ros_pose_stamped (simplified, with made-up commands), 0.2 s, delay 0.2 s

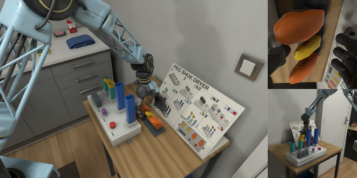R 582 -417 96, -12 -18 -98, 64 -77 6, 89, tips 0 -57 176, 30 54 178, 0 55 178, -30 55 178. Base. Camera -33 -448 753, 75 15 -64, 17 -99 -3
pose: {position: {x: 0.5818, y: -0.4166, z: 0.0956}, orientation: {x: 0.935, y: 0.336, z: -0.089, w: 0.066}}
gripper: {position: 0.0888}
thumb: {thumb_x: 0.0000, thumb_y: -0.0573, thumb_z: 0.1756}
index: {index_x: 0.0303, index_y: 0.0543, index_z: 0.1778}
middle: {middle_x: 0.0000, middle_y: 0.0548, middle_z: 0.1781}
ring: {ring_x: -0.0303, ring_y: 0.0548, ring_z: 0.1779}
base: {forward: 0.0000, left: 0.0000, turn_left: 0.000}

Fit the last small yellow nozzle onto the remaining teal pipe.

pose: {position: {x: 0.5767, y: -0.4244, z: 0.0521}, orientation: {x: 0.935, y: 0.336, z: -0.086, w: 0.067}}
gripper: {position: 0.0883}
thumb: {thumb_x: 0.0000, thumb_y: -0.0570, thumb_z: 0.1756}
index: {index_x: 0.0303, index_y: 0.0544, index_z: 0.1777}
middle: {middle_x: 0.0000, middle_y: 0.0542, middle_z: 0.1781}
ring: {ring_x: -0.0303, ring_y: 0.0550, ring_z: 0.1781}
base: {forward: 0.0000, left: 0.0003, turn_left: 0.000}
